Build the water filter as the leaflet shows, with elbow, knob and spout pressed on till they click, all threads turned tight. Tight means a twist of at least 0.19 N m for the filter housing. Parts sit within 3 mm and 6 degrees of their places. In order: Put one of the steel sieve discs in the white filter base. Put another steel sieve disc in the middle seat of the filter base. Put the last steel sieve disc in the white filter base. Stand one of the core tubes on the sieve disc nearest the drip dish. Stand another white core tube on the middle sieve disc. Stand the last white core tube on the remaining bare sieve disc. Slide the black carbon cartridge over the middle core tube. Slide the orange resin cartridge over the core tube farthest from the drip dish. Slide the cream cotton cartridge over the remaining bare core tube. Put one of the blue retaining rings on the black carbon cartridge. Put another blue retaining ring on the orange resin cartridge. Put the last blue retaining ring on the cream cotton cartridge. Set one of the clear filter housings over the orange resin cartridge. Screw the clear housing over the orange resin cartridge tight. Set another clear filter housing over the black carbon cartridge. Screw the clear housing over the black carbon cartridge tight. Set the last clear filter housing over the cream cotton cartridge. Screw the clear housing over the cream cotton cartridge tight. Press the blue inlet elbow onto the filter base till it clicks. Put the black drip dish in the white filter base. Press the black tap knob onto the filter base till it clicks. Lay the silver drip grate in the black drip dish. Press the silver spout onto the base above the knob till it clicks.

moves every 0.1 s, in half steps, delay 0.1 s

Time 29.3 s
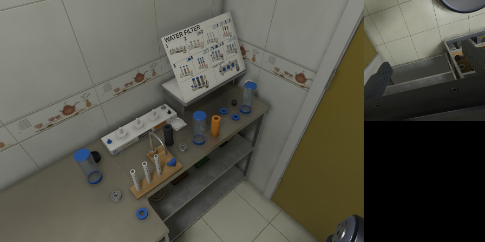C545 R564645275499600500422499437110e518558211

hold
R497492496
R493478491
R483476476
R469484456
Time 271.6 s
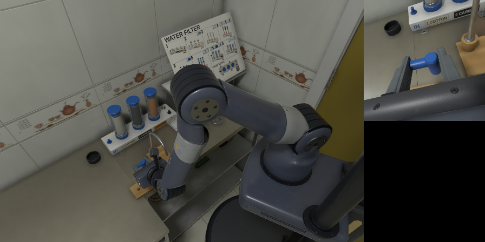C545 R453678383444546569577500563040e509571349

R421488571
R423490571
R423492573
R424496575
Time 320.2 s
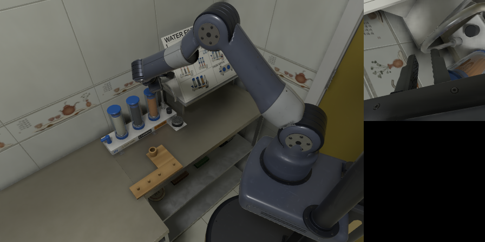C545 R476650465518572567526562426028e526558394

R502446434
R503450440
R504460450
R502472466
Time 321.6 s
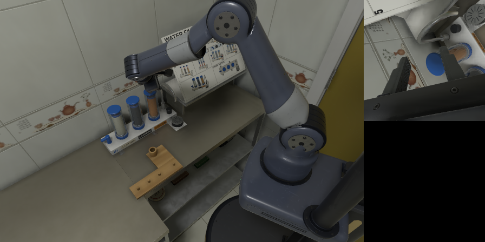C545 R477638450518572567526562426048e531549384

done
